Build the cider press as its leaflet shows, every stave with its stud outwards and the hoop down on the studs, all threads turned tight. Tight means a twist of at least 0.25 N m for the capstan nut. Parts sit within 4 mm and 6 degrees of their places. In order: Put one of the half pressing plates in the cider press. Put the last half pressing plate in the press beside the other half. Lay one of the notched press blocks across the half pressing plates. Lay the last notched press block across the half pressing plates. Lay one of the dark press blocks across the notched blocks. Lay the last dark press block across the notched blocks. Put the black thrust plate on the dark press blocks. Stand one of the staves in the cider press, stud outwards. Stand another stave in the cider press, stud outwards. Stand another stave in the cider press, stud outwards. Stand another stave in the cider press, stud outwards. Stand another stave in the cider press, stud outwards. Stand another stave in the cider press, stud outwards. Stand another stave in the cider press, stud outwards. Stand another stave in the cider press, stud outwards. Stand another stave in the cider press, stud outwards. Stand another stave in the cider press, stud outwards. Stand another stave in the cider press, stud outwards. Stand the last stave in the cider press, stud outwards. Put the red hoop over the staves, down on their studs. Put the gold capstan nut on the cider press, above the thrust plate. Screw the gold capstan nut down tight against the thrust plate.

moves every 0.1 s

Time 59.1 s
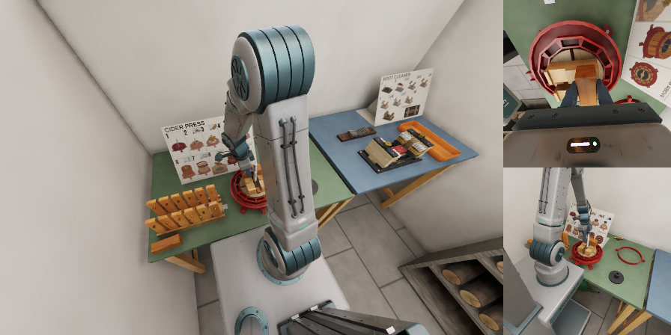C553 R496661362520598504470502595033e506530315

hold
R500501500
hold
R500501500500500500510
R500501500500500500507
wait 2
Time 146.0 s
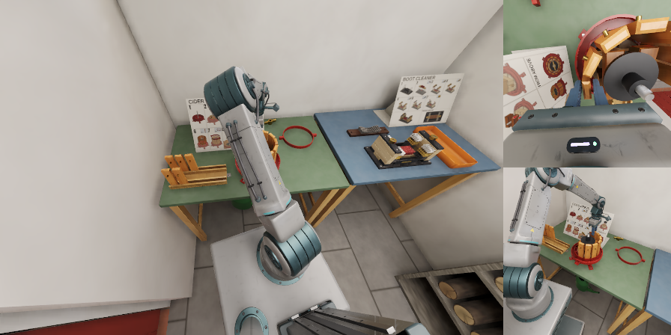C553 R506652417499600499510499401025e488554341

hold
hold
hold
hold
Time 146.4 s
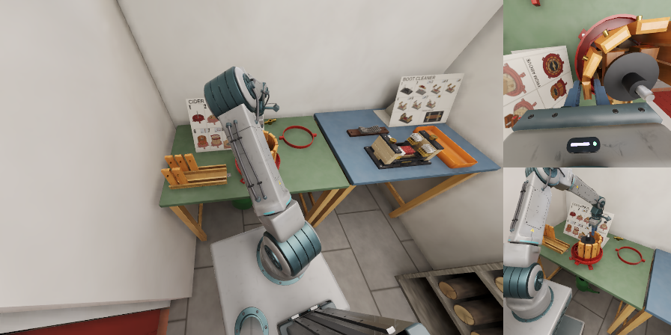C553 R506652417499600499510499401025e488554341

hold
hold
hold
hold
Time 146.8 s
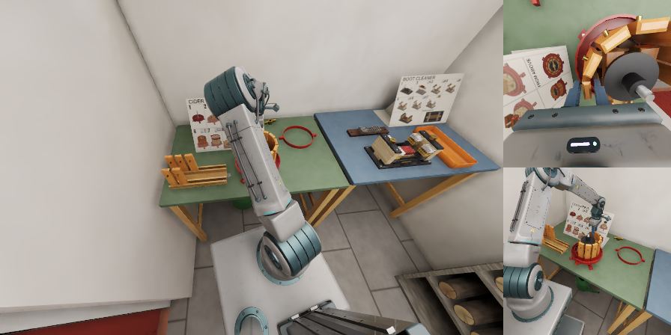C553 R506652417499600499510499401025e488554341

R500487499
R498475499
R491469496
R480473492
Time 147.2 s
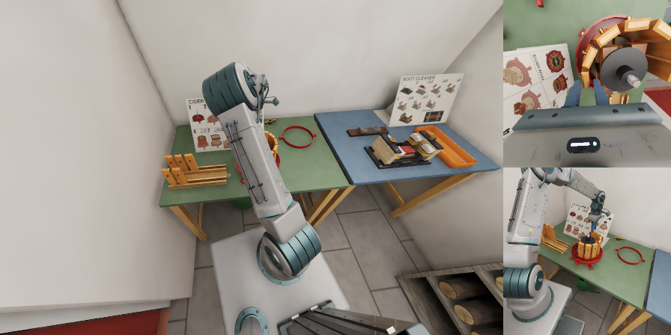C553 R505645416499600499510499401025e488551338

R462483486
R448494481500500500507
R439504478
R438509477
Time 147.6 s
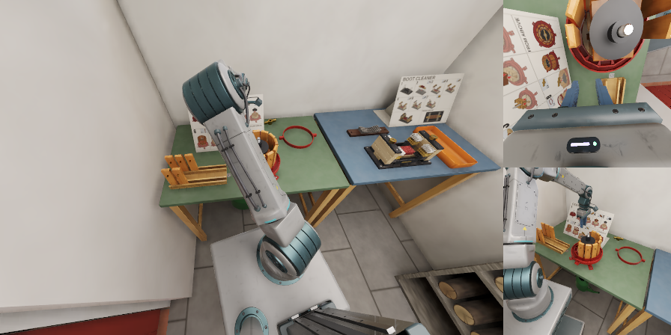C553 R483641409499600499511499401032e482547329

R438512477e472505481
R438512477e471507482
R438511477
R438511477
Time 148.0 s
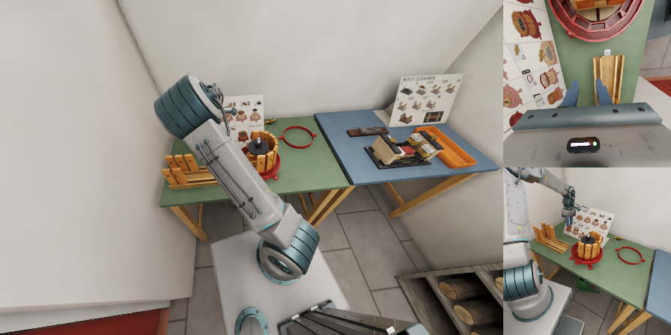C553 R458646399500600499510499401032e471550321

R439511477
R439511478
R441511478
R446510480
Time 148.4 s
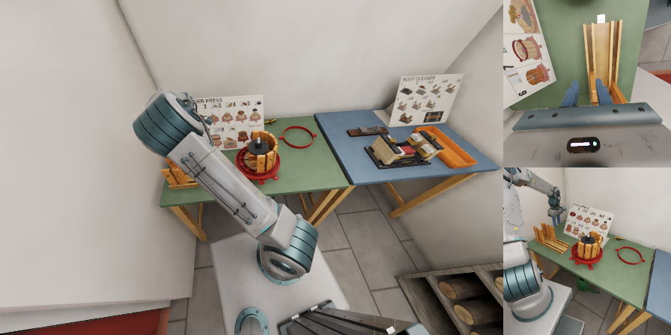C553 R433651390500600499510499401032e461555315

R458508484
R471505489
R486502495
hold
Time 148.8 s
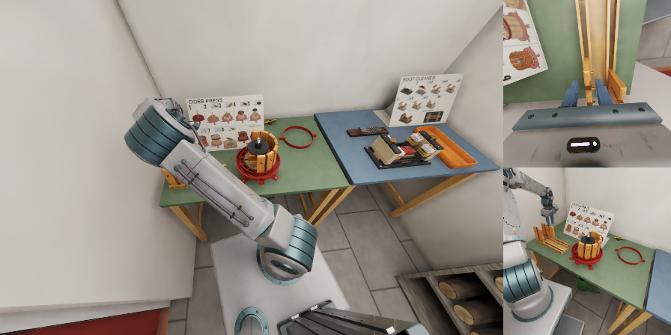C553 R423653387500600499510499401032e456559313

hold
hold
R500500500
R500501500
R501507500
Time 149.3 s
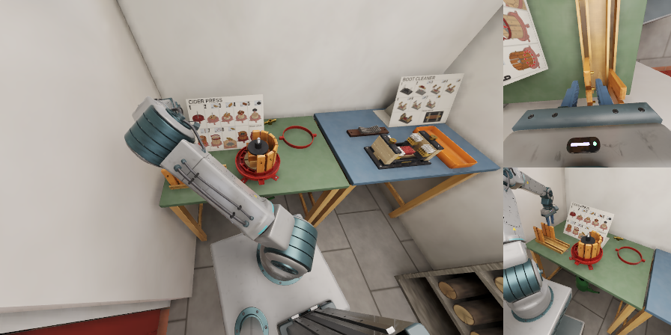C553 R423653387500600499510499401032e456559313

R502514499500499499500
R502518500
R501517500
R501514500
